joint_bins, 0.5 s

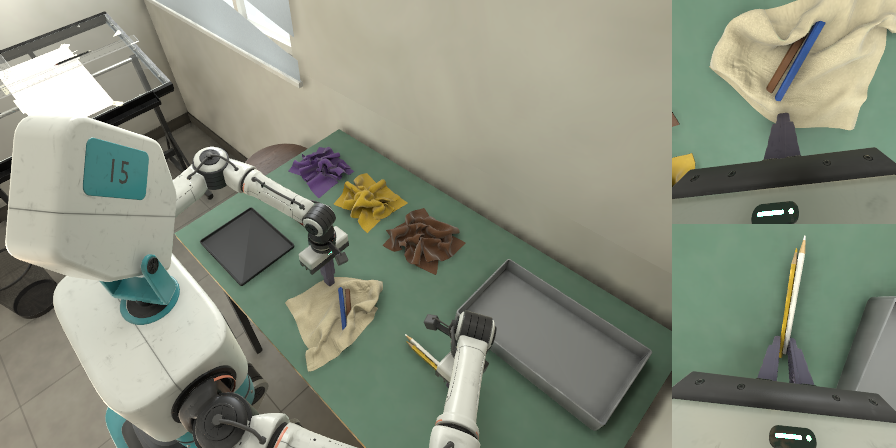R joints 94 64 -102 91 -88 81 -64, 476 -397 18, 0 0 -100, 100 0 0, 15. L joints 93 14 -102 88 93 -79 -16, 457 18 13, 0 0 -100, -100 -1 0, 0. Torso joints 272. Base. Camera 82 -532 1025, 40 52 -76, 74 -67 -7

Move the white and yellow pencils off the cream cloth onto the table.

127 128 128 127 128 127 125 51 128 128 128 128 128 128 128 0 128 128 128 128
